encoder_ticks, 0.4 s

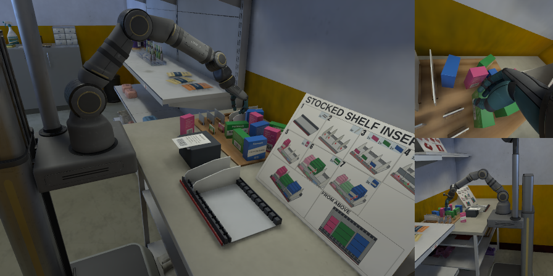R joints -8 33 -4 87 -26 35 81, 614 19 115, 12 28 -95, 62 -77 -14, 14, tips 12 26 105, 18 53 105, 3 52 105. Torso joints 531. Base. Camera 45 -867 495, 40 81 -44, 90 -43 3
1958,2424,2006,3039,1753,2445,2965,14,12,26,105,18,53,105,3,52,105,531,0,0,2048

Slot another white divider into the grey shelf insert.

1709,2646,1832,2787,1665,2621,3535,14,12,26,105,18,52,105,3,52,105,531,0,0,2048
